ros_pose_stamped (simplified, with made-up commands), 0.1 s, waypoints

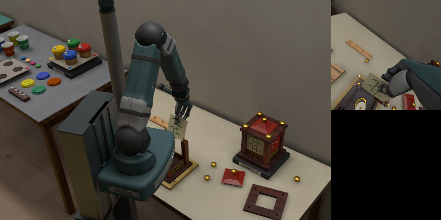R 63 435 226, -26 -29 -92, 38 84 -38, 2, tips 16 36 125, 25 53 126, 7 54 125. Base. Camera 586 -944 1361, -32 75 -59, 94 34 -7
pose: {position: {x: 0.0626, y: 0.4355, z: 0.2262}, orientation: {x: -0.217, y: -0.955, z: 0.176, w: 0.098}}
gripper: {position: 0.0020}
thumb: {thumb_x: 0.0158, thumb_y: 0.0362, thumb_z: 0.1247}
index: {index_x: 0.0251, index_y: 0.0529, index_z: 0.1259}
middle: {middle_x: 0.0067, middle_y: 0.0537, middle_z: 0.1254}
base: {forward: 0.0000, left: 0.0000, turn_left: 0.000}

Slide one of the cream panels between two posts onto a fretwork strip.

pose: {position: {x: 0.0614, y: 0.4329, z: 0.2262}, orientation: {x: -0.212, y: -0.958, z: 0.168, w: 0.098}}
gripper: {position: 0.0000}
thumb: {thumb_x: 0.0161, thumb_y: 0.0429, thumb_z: 0.1231}
index: {index_x: 0.0232, index_y: 0.0491, index_z: 0.1246}
middle: {middle_x: 0.0062, middle_y: 0.0511, middle_z: 0.1248}
base: {forward: 0.0010, left: 0.0000, turn_left: 0.001}
